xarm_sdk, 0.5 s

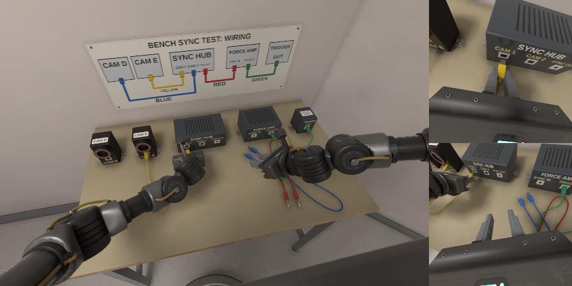R 481 -235 148, 61 35 -71, 50 -87 0, 32. L 629 -10 40, 76 0 -66, 0 -100 0, 15. Base. Camera 125 -15 726, 62 -13 -78, -20 -98 0
right.set_servo_cartesian([481.2, -235.4, 147.7, 179.6, -44.9, 30.2])
right.set_gripper_position(245)
left.set_servo_cartesian([628.7, -9.7, 39.7, -179.7, -49.0, -0.4])
left.set_gripper_position(114)
base.move(0.0, 0.0, 0.0)

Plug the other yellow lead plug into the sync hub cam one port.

right.set_servo_cartesian([481.3, -235.5, 147.6, 179.7, -45.0, 30.2])
left.set_servo_cartesian([642.9, -9.6, 39.9, -179.7, -49.1, -0.4])
left.set_gripper_position(0)
